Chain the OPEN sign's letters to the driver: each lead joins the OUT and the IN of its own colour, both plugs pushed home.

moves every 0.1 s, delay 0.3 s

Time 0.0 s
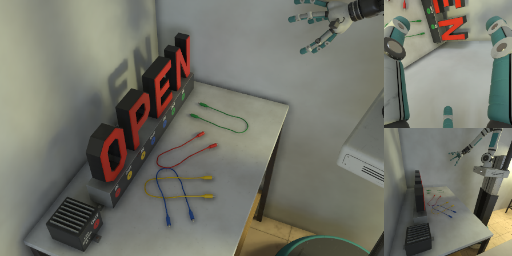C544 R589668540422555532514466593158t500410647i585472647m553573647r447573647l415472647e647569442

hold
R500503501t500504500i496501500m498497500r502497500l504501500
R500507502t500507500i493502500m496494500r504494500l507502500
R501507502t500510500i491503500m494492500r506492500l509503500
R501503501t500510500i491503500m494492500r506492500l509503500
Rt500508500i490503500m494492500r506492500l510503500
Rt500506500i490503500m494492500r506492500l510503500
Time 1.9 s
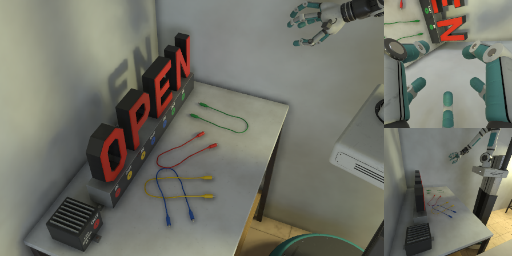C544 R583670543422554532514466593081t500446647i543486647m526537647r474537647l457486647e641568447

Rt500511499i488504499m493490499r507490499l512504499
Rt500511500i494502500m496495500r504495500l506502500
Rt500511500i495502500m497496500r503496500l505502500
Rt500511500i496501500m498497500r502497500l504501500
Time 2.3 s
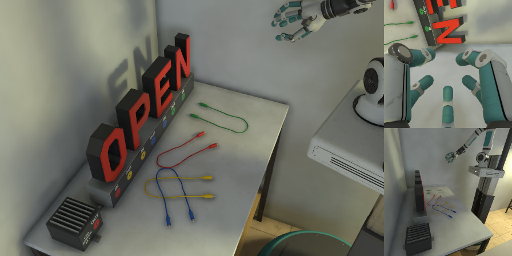C544 R572670547423555532514466593053t500459647i530490647m518525647r482525647l470490647e631568451

Rt500508500i499500500m499499500r501499500l501500500
Rt500509496i486505493m491487493r509487493l514505493
Rt500501500i499500500m499499500r501499500l501500500
Rt500502501i501500501l499500501
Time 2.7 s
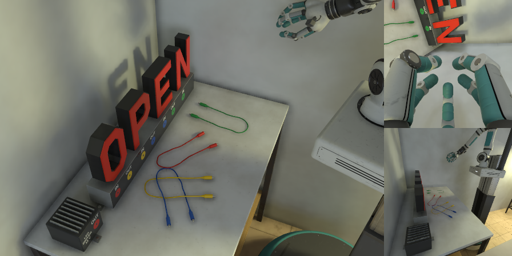C544 R574670547423555532514466593035t500472647i523492647m514519647r486519647l477492647e631568451

Rt500508497i491503495m495493495r505493495l509503495
R501498500t500516491i479507487m487482487r513482487l521507487
R507485498t500510494i485505491m491487491r509487491l515505491
R514470494t500496502i504499502m502503502r498503502l496499502
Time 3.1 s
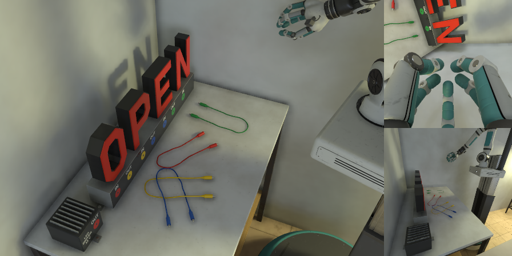C544 R574670547423555532514466593027t500477646i520494646m512516646r488516646l480494646e631568451

R516467493t500489505i515496506m508512506r492512506l485497506
R510481496t500489505i515496507m509512506r491512506l485496507
Rt500493503
Ri505499502
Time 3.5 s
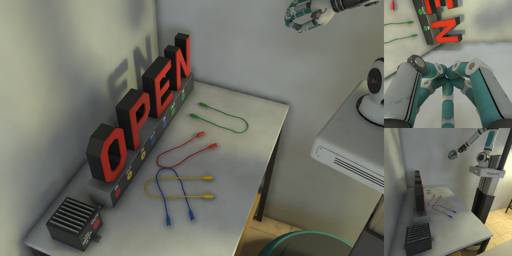C544 R578661545423555532515466593011t500484643i511495641m507510642r493510641l489495641e631569444

R500500502
Rl499500500
hold
hold
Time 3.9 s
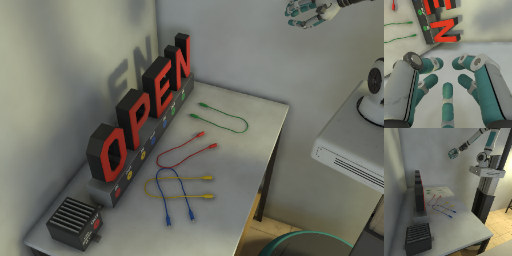C544 R579659545423555532514466593034t500475647i524492647m515520646r485520646l476492647e631570439

R491511497496496498500t500503500i498501500m498498500r502498500l503501500
R481523493491492495500t500506498i493502497m495494497r505494497l508503497
R475530491489490492500t500501500i499500500m499499500r501499500l502501500
R473534490488489490500t500503499i496501498m497497498r503497498l505502498
R471537489488488487500t500508496i488504494m493490494r507491494l512504494
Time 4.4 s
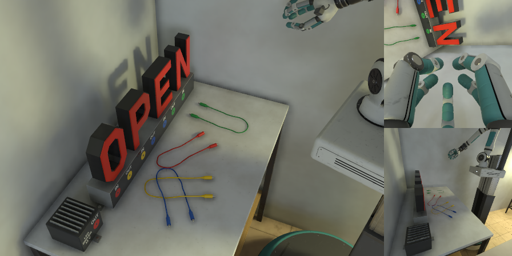C544 R576662543423558526510470595032t500476647i523493647m514519647r486519646l477493647e632570441

R470539488489487484500t500500501i501500501m501501501r499501501l498499501
R469541487491486482500t500497502
R468542486494486481500
R468542486497486481500
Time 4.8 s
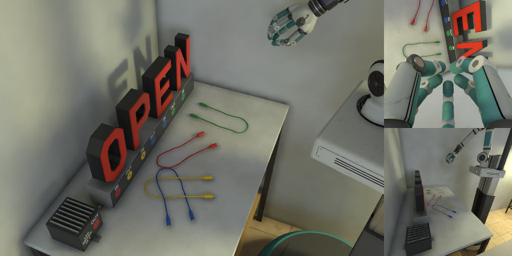C544 R564678538432573502489488599016t500483644i515495643m509512643r491512643l486496643e630568459

R469542486499487482500
R469543485501487483500
R469543485504487483500
R470543485506488485500
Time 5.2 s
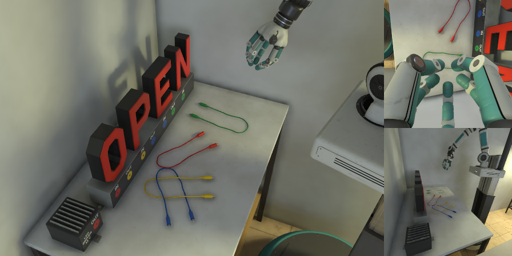C544 R550698531458589483467502594028t500478647i521493646m513518646r487518646l479493647e619571477

R471544485507489487500
R472544485508489488500
R472543485509489490500
R474542486508490493500
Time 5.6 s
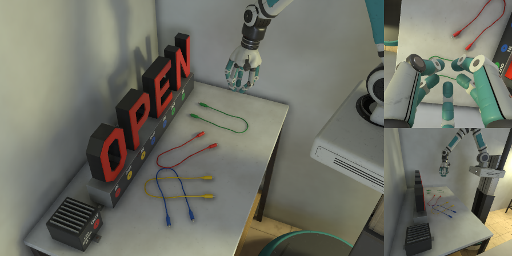C544 R537718525485598483450507586028t500478647i521493646m513518646r487518646l479493647e599580488

R476541487508492494500
R479538489507493496500
R481534490505493498500
R485529492504495498500
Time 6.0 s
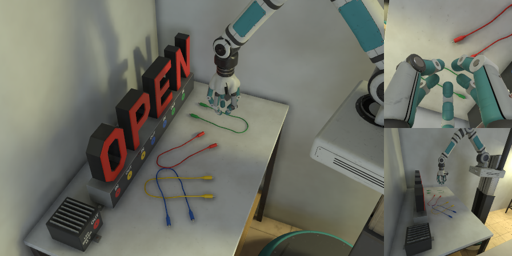C544 R525738519502600495438505578029t500478647i521493646m513518646r487518646l479493647e579593490

R488523494503496499500
R494513496
hold
hold
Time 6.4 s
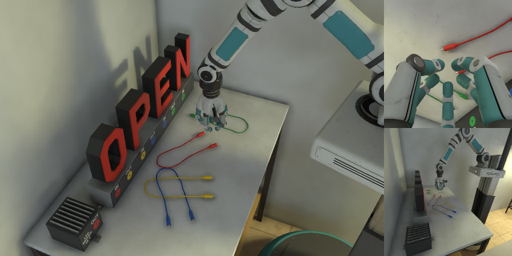C544 R516753514507600503431503573029t500478647i521493646m513518646r487518646l479493647e565605488

hold
hold
hold
R502498501
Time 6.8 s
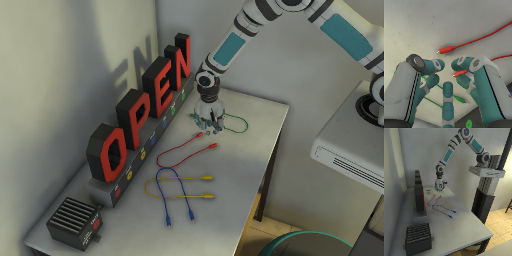C544 R515755514507600504430502572029t500478647i521493646m513518646r487518646l479493647e563608488

hold
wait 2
R504514496502500495500
R506529493505500490500
R505534492505500489500
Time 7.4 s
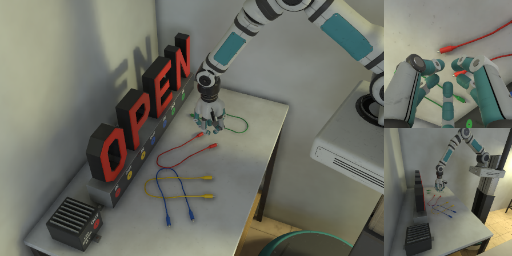C544 R515755514507600503431502572029t500478647i521493646m513518646r487518646l479493647e563608488

R504530495505500490500
R503522498
R502514499501500499500
R502508500
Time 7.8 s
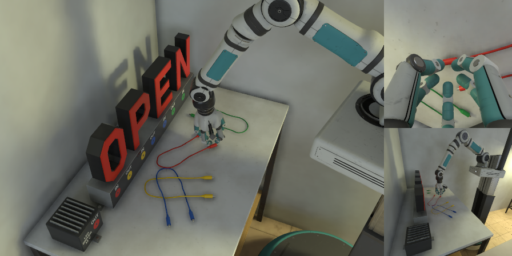C544 R517767512520597509431507572029t500478647i521493646m513518646r487518646l479493647e557618486

R502507500
hold
hold
hold
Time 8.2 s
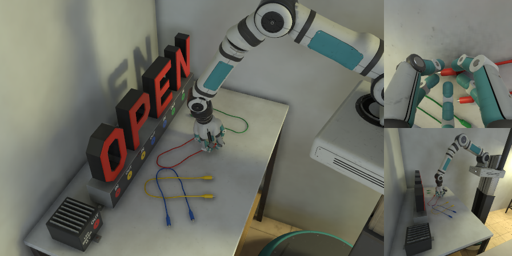C544 R518773511523597511431508572029t500478647i521493646m513518646r487518646l479493647e553625486

hold
R501499500
R501500500
R501501500
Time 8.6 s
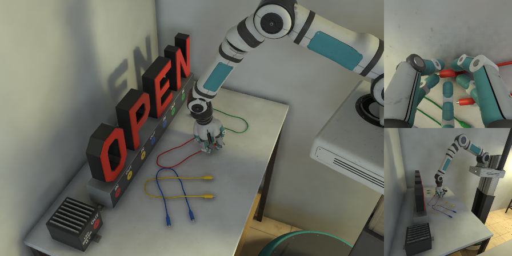C544 R518774511523597511431508572029t500478647i521493646m513518646r487518646l479493647e553626486

R501501500
hold
R502500500
hold
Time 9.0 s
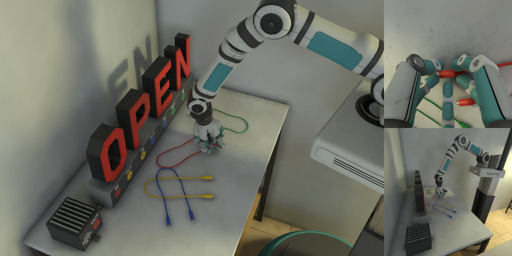C544 R517775511523597511431508572028t500478647i521493646m513518646r487518646l479493647e552626486

hold
Rm501501501
R502499501499500501500i501500501
R504498502497500505500
R505498503496500508500
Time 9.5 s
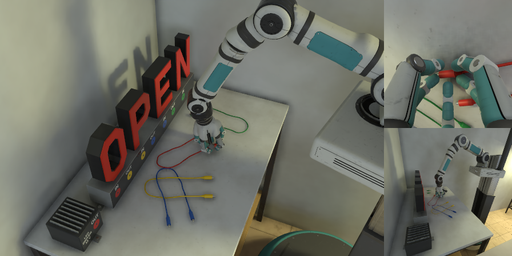C544 R517775511523597511431508572028t500478647i521493646m513518646r487518646l479493647e552626486

R504499503496500508500
R503501501497500507500
R503501501497500507500
R503501501498500505500t500501500i498500500m499499500r501499501l502501500
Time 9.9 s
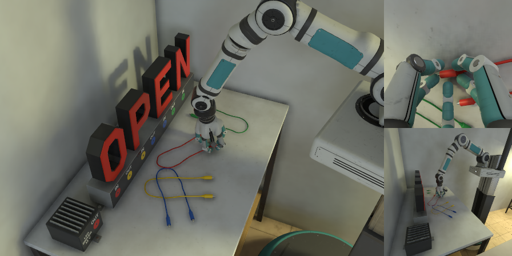C544 R518774512517598508431506572029t500478647i522493647m514518647r487518646l479493647e554624488

hold
Rr501499500
hold
R501499500502500495500i499500500m499499500l501500500
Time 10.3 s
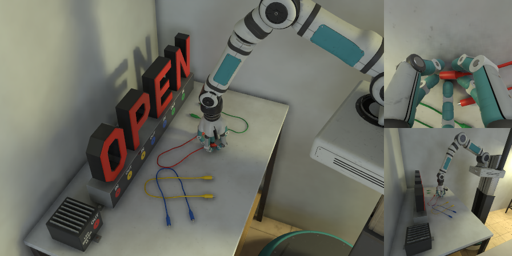C544 R519775512507600504431502572029t500478647i522493647m514518647r487518647l479493647e556622491

R500497499506500486500i499500500
R498496498509500480500i499500499m499499499
R497496499511500478500i500500499
R497496499512499478500l499500500
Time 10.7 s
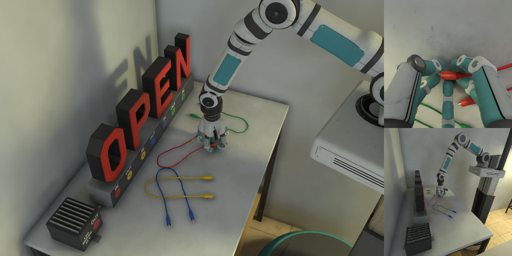C544 R519775512510599505431504572027t500479647i520493647m513517647r488517647l480494647e556622490

R498496499511499478500
R498497499511500478500m501500500
R498497499511500479500
R499497498508500484500
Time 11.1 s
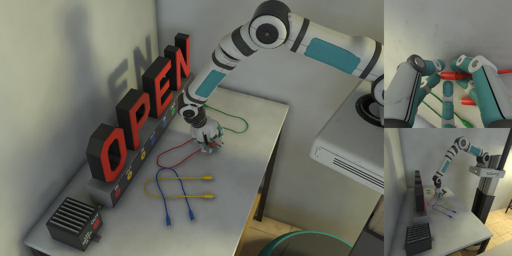C544 R518773512541589520433514573026t500479647i520493646m512517646r488517647l480494647e549634482

R501498499504500492500
hold
hold
hold
